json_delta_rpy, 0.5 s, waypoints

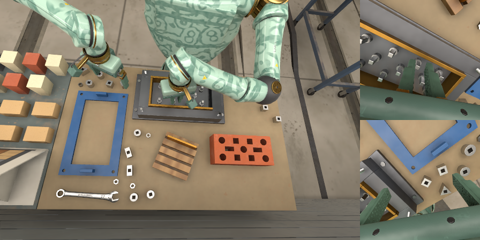R 392 -265 138, 0 0 -100, -29 -96 0, 110. L 415 -21 105, 1 0 -100, 38 -93 0, 17. Base. Camera 697 -24 691, -33 5 -94, -15 98 10

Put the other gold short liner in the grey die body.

{"right": {"position": {"x": 0.1, "y": 0.4, "z": 0.0}}, "left": {"position": {"x": 77.1, "y": 37.8, "z": 12.3}, "rotation": {"roll": -0.4, "pitch": 0.0, "yaw": 27.7}, "grip": 0.20}, "base": {"forward": 0.2, "left": 0.0, "turn_left": 0.0}}
